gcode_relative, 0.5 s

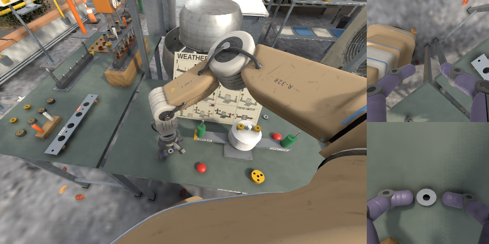R 361 -76 -2, -1 0 -100, -35 94 0, 34, tips 0 -26 129, 0 25 130. L 317 414 265, 0 0 -100, 94 34 0, 33, tips 0 25 146, 0 -24 146. Base. Camera 84 -25 599, 55 -22 -81, -37 -93 0

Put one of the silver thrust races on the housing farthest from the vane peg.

T1 G91 G1 X0.0 Y0.0 Z0.0 A0.0 B0.0 C0.0 S23.2
T1 M100 (thumb) 0.0 5.6 0.0
T1 M100 (index) 0.0 -8.1 -0.5
T2 G91 G1 X0.3 Y0.0 Z-0.1 A0.0 B0.0 C0.0 S32.8
